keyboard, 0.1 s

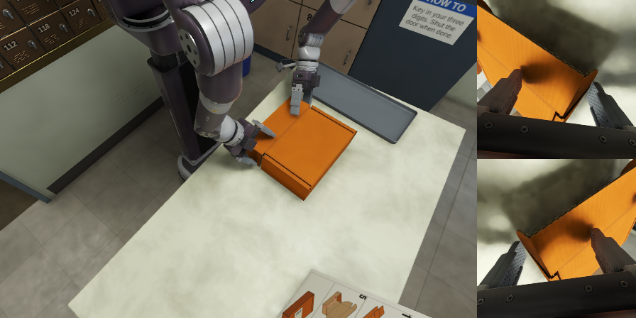R 62 654 424, 63 76 15, 54 -57 61, 94. L 202 654 576, -7 75 -65, 55 58 61, 94. Base. Camera 1519, -1 86 51, 100 1 0

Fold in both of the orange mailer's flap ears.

-
